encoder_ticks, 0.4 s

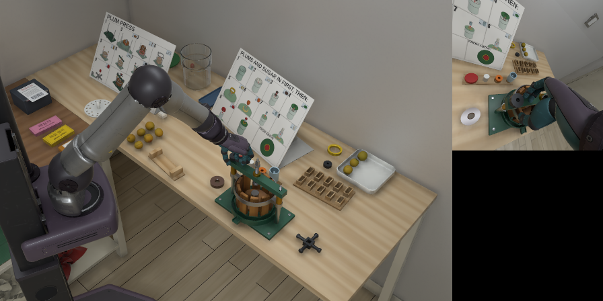R joints 20 41 36 110 81 -32 -75, 571 45 192, 0 0 -100, 97 -26 0, 32, tips 15 23 124, 24 71 125, 6 69 125, -10 41 66, -21 39 60. Torso joints 747. Base. Camera 7 -1048 1391, 32 66 -68, 90 -43 1
2280,2517,2458,3301,2965,1681,1196,32,15,23,124,24,71,125,6,69,125,-10,41,66,-21,39,60,747,0,0,2048

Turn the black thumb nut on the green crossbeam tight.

2201,2553,2469,3238,3020,1621,1180,33,16,24,125,23,70,126,6,71,125,-10,41,65,-21,39,60,747,0,0,2048
